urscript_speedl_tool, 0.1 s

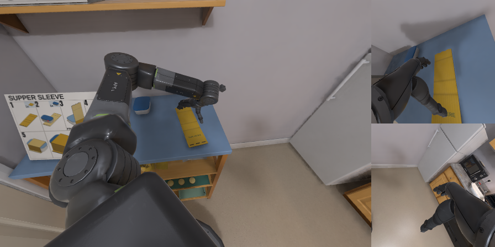R 500 234 -119, 0 100 0, 73 0 68, 96, tips 15 -12 123, 21 106 124, 4 106 125, -13 107 122, -28 104 102. L 26 467 520, -3 100 1, 62 3 -79, 96, tips 15 26 115, 21 -119 116, 4 -120 117, -12 -120 113, -28 -114 95. Base. Head 47 45. Camera 1413, -1 72 70, 100 2 0

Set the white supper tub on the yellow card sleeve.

speedl(in_tool([0.000, 0.000, 0.000, 0.00, 0.00, 0.00]), a=5) # right
rq_move(0) # right
set_thumb([0.000, 0.000, 0.000]) # right
set_index([0.000, 0.000, 0.000]) # right
set_middle([0.000, 0.000, 0.000]) # right
set_ring([0.000, 0.000, 0.000]) # right
set_little([0.000, 0.000, 0.000]) # right
speedl(in_tool([-0.065, -0.218, 0.013, 0.17, -0.05, -0.62]), a=5) # left
rq_move(0) # left
set_thumb([0.000, 0.000, 0.000]) # left
set_index([0.000, 0.000, 0.000]) # left
set_middle([0.000, 0.000, 0.000]) # left
set_ring([0.000, 0.000, 0.000]) # left
set_little([0.000, 0.000, 0.000]) # left
set_base([0.000, 0.000, 0.00])
set_head([0.00, 0.00])
